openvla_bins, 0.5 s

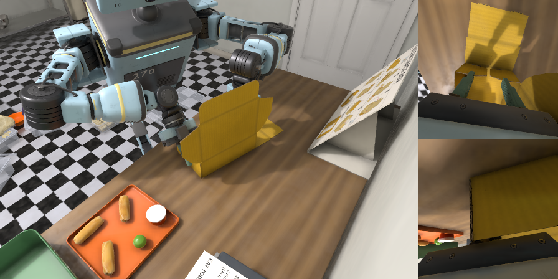R -57 67 829, 38 91 14, 83 -41 39, 7. L 109 -64 886, 4 72 69, 53 57 -62, 60. Base. Camera 642, -4 -73 -69

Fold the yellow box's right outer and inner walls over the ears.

128 120 120 128 128 128 14 141 99 129 126 102 103 109 128 128 128
